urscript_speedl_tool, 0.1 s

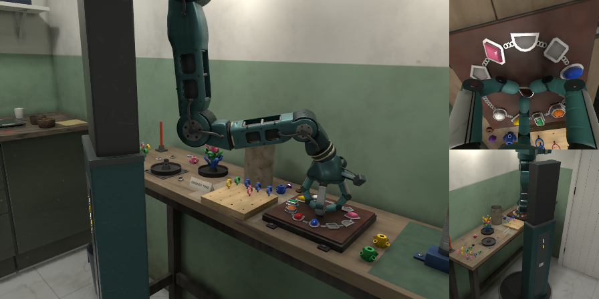R 263 381 777, 0 100 0, -99 0 -10, 23, tips 0 -19 135, 17 10 137, -17 10 137. Base. Camera 1254, 1 27 96, 100 -3 0

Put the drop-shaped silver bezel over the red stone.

speedl(in_tool([0.000, 0.000, 0.000, 0.00, 0.00, 0.00]), a=5)
rq_move(241)
set_thumb([0.000, 0.000, 0.000])
set_index([0.000, 0.000, 0.000])
set_middle([0.000, 0.000, 0.000])
set_base([0.000, 0.000, 0.00])
